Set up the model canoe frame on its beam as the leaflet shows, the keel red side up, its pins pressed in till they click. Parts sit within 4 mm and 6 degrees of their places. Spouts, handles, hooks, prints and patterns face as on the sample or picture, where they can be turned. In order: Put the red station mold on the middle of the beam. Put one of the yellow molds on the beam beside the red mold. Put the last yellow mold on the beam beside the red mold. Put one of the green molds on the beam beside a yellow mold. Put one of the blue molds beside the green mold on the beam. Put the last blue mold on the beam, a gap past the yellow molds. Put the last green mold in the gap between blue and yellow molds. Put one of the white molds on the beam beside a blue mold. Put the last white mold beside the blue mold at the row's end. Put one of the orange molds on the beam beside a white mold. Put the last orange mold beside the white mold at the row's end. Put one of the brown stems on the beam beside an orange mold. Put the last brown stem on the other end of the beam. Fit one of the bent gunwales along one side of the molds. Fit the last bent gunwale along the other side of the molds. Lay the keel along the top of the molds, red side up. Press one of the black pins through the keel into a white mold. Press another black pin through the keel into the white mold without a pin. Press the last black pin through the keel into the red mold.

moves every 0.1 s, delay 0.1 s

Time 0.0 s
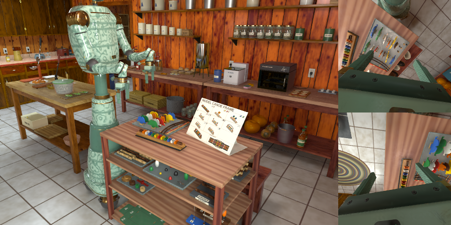C520 R425625652501600500533499594110e365573694 L463613741500600501533499595110e416567795

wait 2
L502500501500499499500
L507500502500498497500
L512500504501498494500
L516500505501497492500
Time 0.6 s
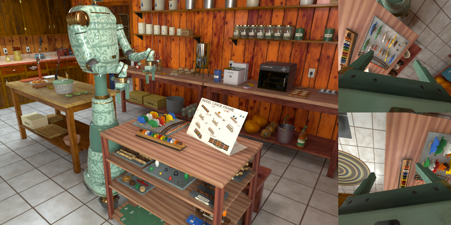C520 R425625652501600501533499594110e365573694 L466613742505600502531497595110e417567796

L521499506500496490500
L526498508500496488500
L531497509500496485500e512496515
L536495510500496482500e514494517
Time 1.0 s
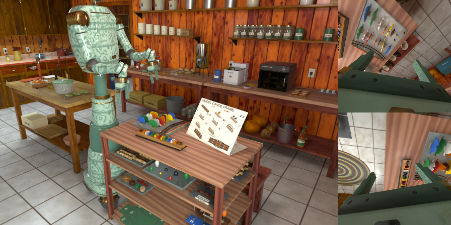C520 R425625652501600501533499594110e365573694 L478612745522597503524492597110e421566801

L541492511499497480500
L545488511499499478500
L548483511498502475500
L548478511498504473500e515490525
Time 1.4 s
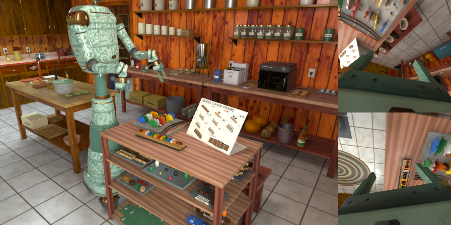C520 R425625652501600500533499594110e365572694 L494608749548588503518487597110e426564806

L548473510498507472500e517487527
L546469508499511471500
L542465505500515471500
L534464501502520472500
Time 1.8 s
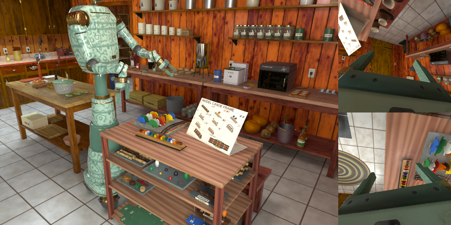C520 R425625652501600500533499594110e365572694 L517594753582556490526478594110e434557820

L525466498504524474500e513480531
L515470497506527476500e513477533
L505477497509530479500e510476533
L496482497513533481500e508474532
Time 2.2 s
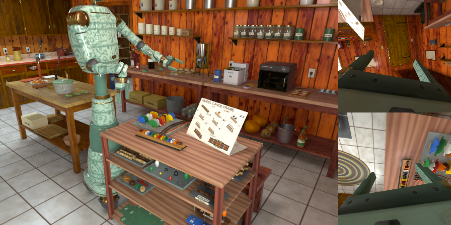C520 R425625652501600500533499594110e365573694 L525581752587527460549456576110e439548833

L490482497517535483500e509471530
L487477497520536483500e509468528
L487468499523535481500e511464524
L488461503525535479500
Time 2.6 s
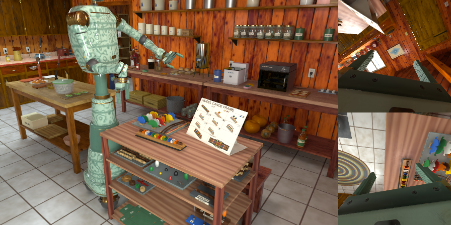C520 R425625652501600500533499594110e365573694 L521573751567524430562429535110e442538843

L488461510527534478500e508460521
L487466519529531479500e504461520
R499499500 L487473530531528481500e499464520
L488478540531525483500e495466520
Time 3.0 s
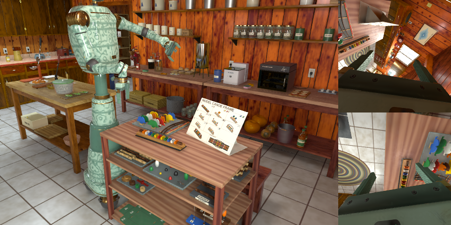C520 R425625652501600500533499594110e365572694 L515557759537544418534412468110e445517854

L490482550531522485500
L492484556531518488500
L493484562530515491500
L492484565529512494500
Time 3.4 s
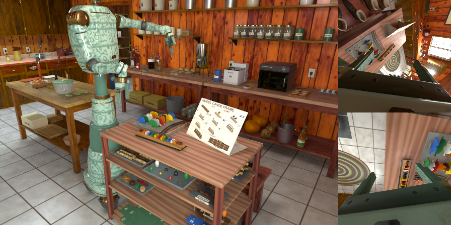C520 R425625652501600500533499594110e365572694 L511550784527573437504434425110e440503863

L491483566527508496500
L489482565525505498500
L488482562523503500500
L486482558521502501500
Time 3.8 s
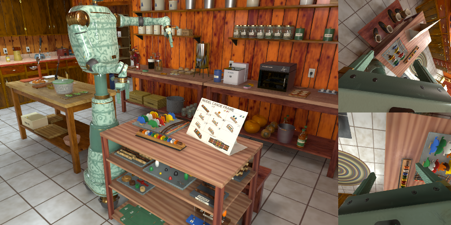C520 R425625652501600500533499594110e365572694 L507543812526590465495465406110e432496870

L485482554518500502500
L484483548515498503500
L483485542512498503500
L483486536510497503500
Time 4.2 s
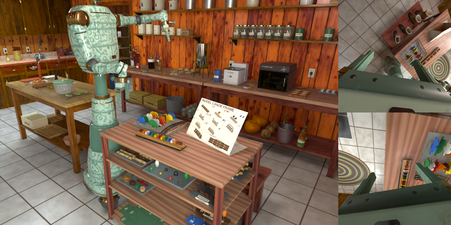C520 R425625652501600500533499594110e365572694 L500536833523596487498487401110e425494875

L484488530508497503500
L486490525507497503500
L487492520505497503500
L489493514504498502500
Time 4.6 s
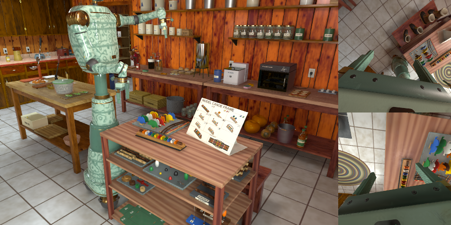C520 R425625652501600500533499594110e365572694 L493532845519598498503497400110e420494878

L492495510503498502500
L495497507
hold
L499499501
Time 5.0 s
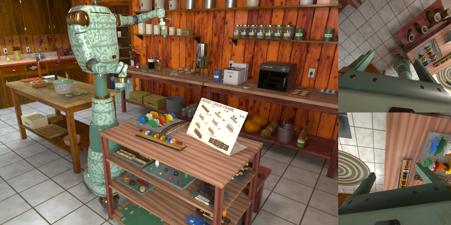C520 R425625652501600500533499594110e365572694 L491531848518598501505500400110e419494879

hold
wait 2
Re495501493
Re491502486
Re491502485
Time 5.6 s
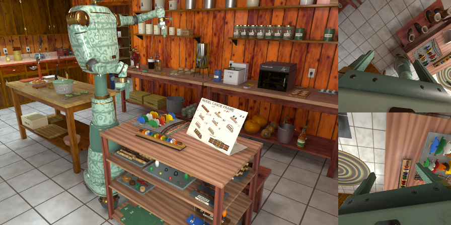C520 R425625652501600500533499594110e364573693 L491531848518598501505500400110e419494879

hold
hold
hold
hold
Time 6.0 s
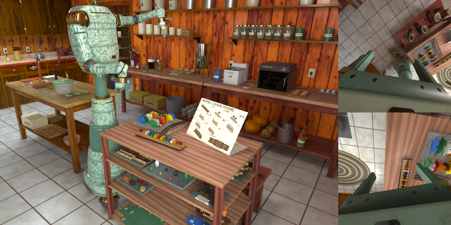C520 R425625652501600500533499594110e362573689 L491531848518598501505500400110e419495879

B500498494
B499495485
B497491474
B496487463
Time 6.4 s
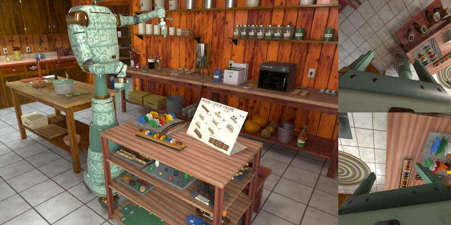C520 R423625650501600500535500594110e360573688 L493531845518598500503500400110e421495877

B495483453
B494480444
B493478437
B493476431
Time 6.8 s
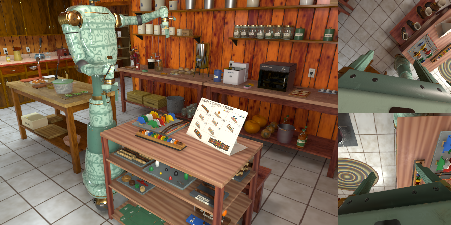C520 R400625635501600500550499587110e342573681 L500531816517598498487500401110e437495856

B492474427
B491473424
B491473422
B491473421
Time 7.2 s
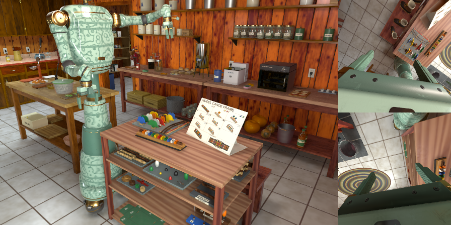C520 R370625621501600500566499575110e325573678 L504531779516598494468500405110e447495834

B491474423
B492475427
B493476431
B493478437
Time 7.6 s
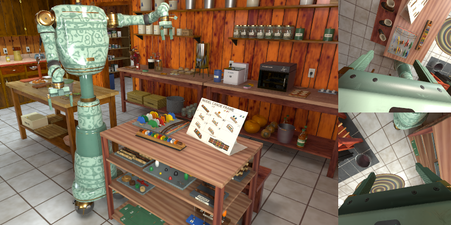C520 R327625613501600500583499556110e296573680 L497531731515598490445500417110e457495795

B494480445
B495483454
B496487463
B498491473
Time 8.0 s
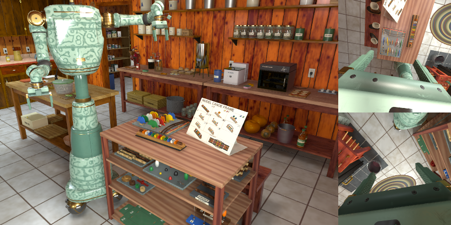C520 R302625613501600500590499543110e284573684 L487531705513598488433500426110e458495778

B499495484
hold
hold
hold
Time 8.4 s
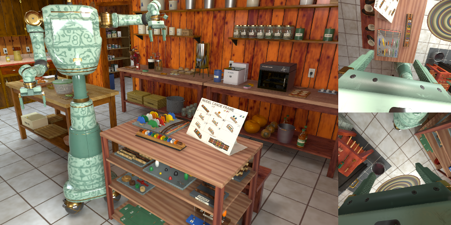C520 R293625614501600500592499538110e279573686 L483531696512598488429500429110e458495771

hold
hold
hold
hold
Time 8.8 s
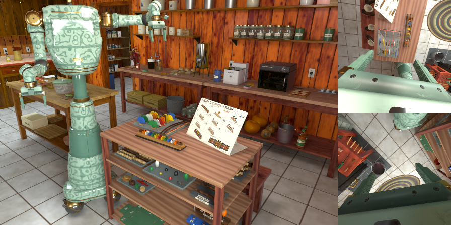C520 R294625614501600500592499538110e279573686 L483531697512598487429500429110e458495771

hold
hold
R500502500 L499502500
R499505500e500505500 L499505500e500506500
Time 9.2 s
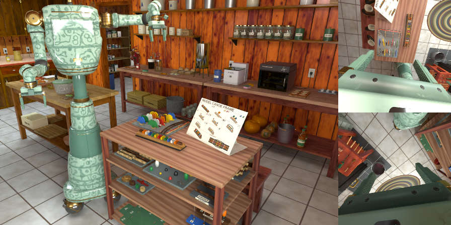C520 R294625614501600500592499538110e279573686 L484531697512598487429500429110e458495771

R500508500e499510500 L500508500e500510500
R500511500e499513500 L500511500e500513500
R500514500e500515500 L500514500e500516500
R500518500e500519500 L500518500e500519500
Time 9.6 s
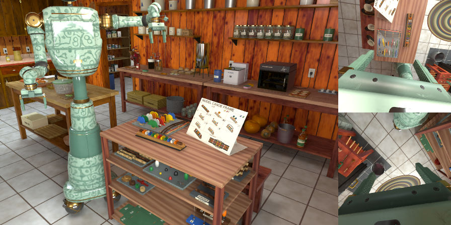C520 R294630614501600500592499538110e279578686 L483535696512598487429500429110e458500771

R500521500e500521500 L500521500e500521500
R499523500e501521501 L499522500e500522501
R499525500e502521501 L499525501e500522501
R500526501e502521501 L500526501e500522501
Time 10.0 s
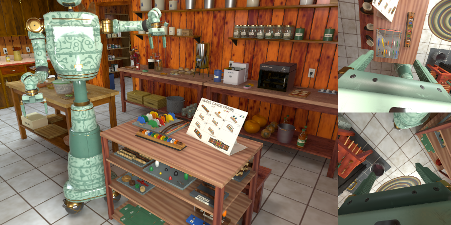C520 R294639614501600500592499538110e279588686 L483545696512598488429500429110e458509771

R500522501e500521500 L500522500e500521500
R500519500e499521500 L500519500e500521500
R500520500e500521500 L499520500e500521500
R500521500e501521500 L499521500e500521500
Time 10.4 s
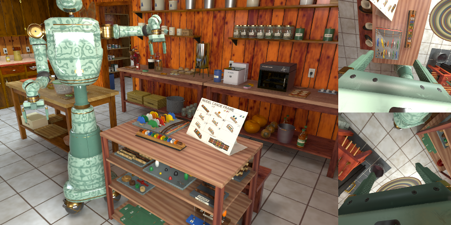C520 R294649614501600500592499538110e280597686 L484555697512598487429500429110e458519771

R500520500e500521500 L500520500e500521500
R500520500e499521500 L500520500e500521500
R499521500e500521500 L500521500e500521500
R499520501e500521500 L499520500e500521500
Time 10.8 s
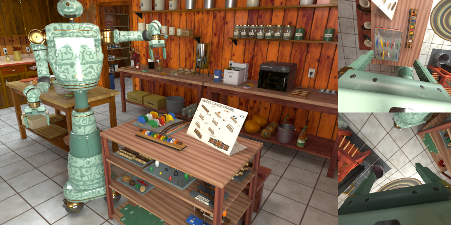C520 R294657614501600500592499538110e280604686 L484563697512598487429500429110e458526771

R500521500e500521500 L499520500e500520500
R500521500e500521500 L500520500e500520500
R500519500e500521500 L500520500e500520500
R500519500e500521500 L500520500e500520500
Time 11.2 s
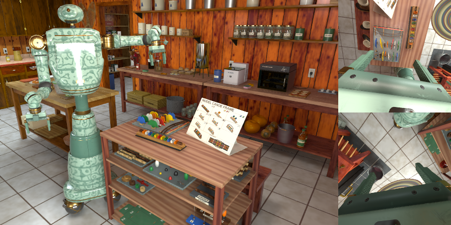C520 R294668614501600500592499538110e280615686 L484573696512598487429500429110e458537771

R499519500e500521500 L500519500e500520500
R499521501e500521500 L500521501e500520500
R500521501e500521500 L499521501e500519500
R500520500e500521499 L499520500e500519500
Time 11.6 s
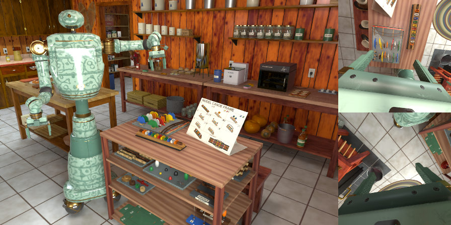C520 R293677614501600500592499538110e280624686 L484583696512598488429500429110e458546771

R500519500e500521499 L500519500e500519499
R500519500e500521499 L500519500e500520499
R500521500e500521500 L500521500e500520500
R500521500e500521499 L500520500e500519500
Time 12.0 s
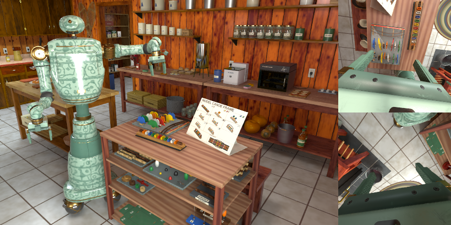C520 R294686614501600500592499538110e280634686 L484591696513598488429500429110e458554771

R500519500e500521499 L500519500e500519499
R499520500e500521500 L499520500e500519500
R499521501e500521500 L499521501e500518500
R500520501e500521500 L500520501e500518500
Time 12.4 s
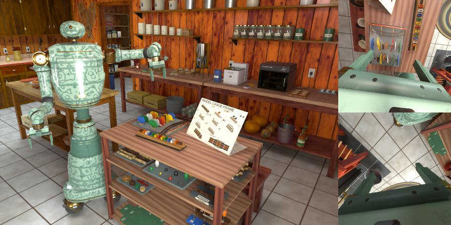C520 R293695614501600500592499538110e279643686 L483600696513598488429500429110e458562771

R500519500e500521499 L500519500e500518499
R500519500e500521499 L500519500e500518499
R500521500e501521499 L500521500e500517500
R500521500e500521499 L500520500e500517500
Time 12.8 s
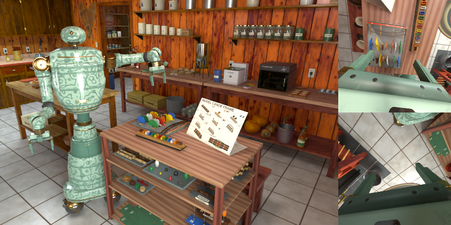C520 R294704614501600500592499538110e280652686 L484609696513598488429500429110e458570771

R500519500e500521499 L499520501e500517500
R500519500e500521499 L500519500e500517500
R500520501e500521499 L500519500e500516500
R500520500e500521499 L499519501e499515500
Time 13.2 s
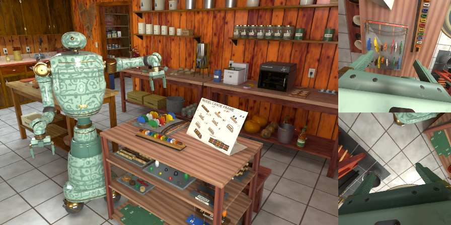C520 R294713614501600500592499538110e279661686 L484618696513598487429500429110e458578772

R499520500e500521499 L499520501e499514500
R499519500e500521499 L500520500e499514500
R500516500e499521499 L500516500e499513500
R500513500e497521498 L499513501e499512500
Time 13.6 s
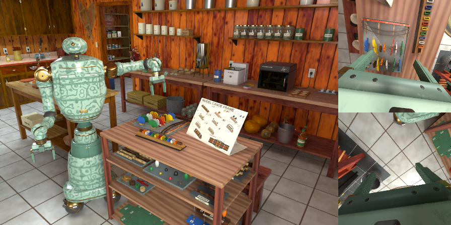C520 R294721614501600500592499538110e279671686 L484627696513598488429500429110e457584772

R500510500e498516499 L499510501e498508500
R500507500e499509499 L500507501e499502500
R500504500e500503500 Le499498501
hold
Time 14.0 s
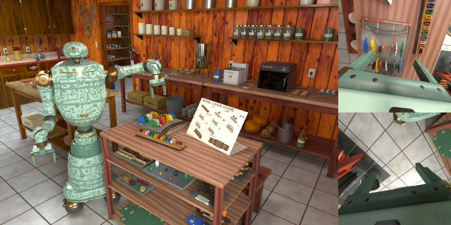C520 R294725614501600500592499538110e278675685 L484630697513598488429500429110e456585772

L499501500
hold
hold
hold
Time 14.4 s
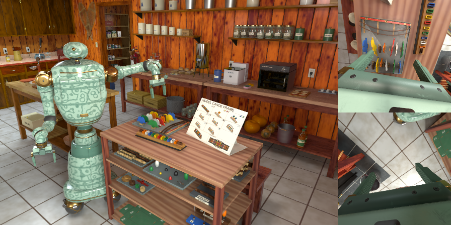C520 R294725614501600500592499538110e279675685 L483631697513598488429500429110e456585772

R499502501 L500502500
R499509501e500508500 L500509500e497494499
R500517501e500517500 L500518500500500501500e495493498
R500523500501500500500e502522500 L500523499e494495497
R500526500e504522500 L500525499500500500500e494497497
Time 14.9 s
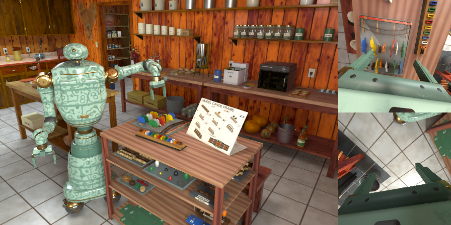C520 R294731614501600500592499538110e279681686 L483636696512599488429500429110e455583772

R500524500e502521501 L500523500e493499496
R500521500e500521501 L500520501e493499496
R500517500e499521500 L499517501e491498496
R500510500499500500500e496520500 L499511501e490496496
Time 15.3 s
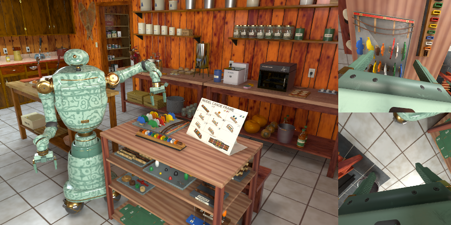C520 R294741614501600501592499538110e280691685 L484646696512599488429500429110e451583770

L500502502e492493498
L500498502499500500500e496495500
L500499501
R500501500
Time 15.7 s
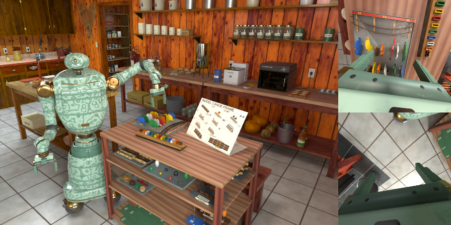C520 R294742614501600500592500538110e279693686 L483648697512598487429500429110e449581769

hold
L499504500501500500460
L499511499501500500460
L499520497502500502460
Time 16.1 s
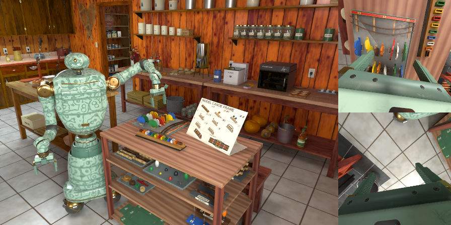C520 R294742614501600500592500538110e279693685 L483649696512598488429500430081e450582768

L499529497506501507460
L498533498509501509460
L498530498508501507485
L498524498505501504500
